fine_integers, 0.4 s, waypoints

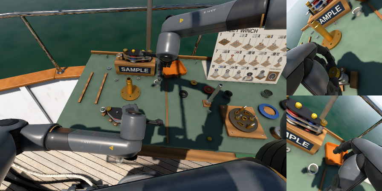R 581 -186 164, 0 0 -100, 91 -42 0, 71, tips 17 -13 122, 29 105 124, 6 44 75, -13 40 67. L 387 -16 58, 1 2 -100, -100 -7 -1, 10, tips 17 -28 107, 26 -65 108, 6 -44 73, -13 -41 65. Base. Head -10 54. Camera 122 -12 609, 58 -10 -81, -17 -99 0
58084,-18641,16381,26445,16923,-70,7063,1657,-1280,12185,2896,10498,12370,560,4367,7488,-1310,4010,6651,38687,-1619,5755,-22838,21295,152,953,1733,-2820,10660,2561,-6478,10809,560,-4368,7302,-1316,-4053,6525,0,0,0,-1730,9422

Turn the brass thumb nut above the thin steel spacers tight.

58104,-18661,16390,26450,16925,-67,7060,1657,-1293,12211,2870,10507,12367,560,4381,7558,-1325,4008,6661,38722,-1643,5788,-21985,22042,213,0,1938,-4477,10004,2458,-4957,10045,560,-4355,7161,-1313,-4031,6395,-3,1,0,-1728,9422
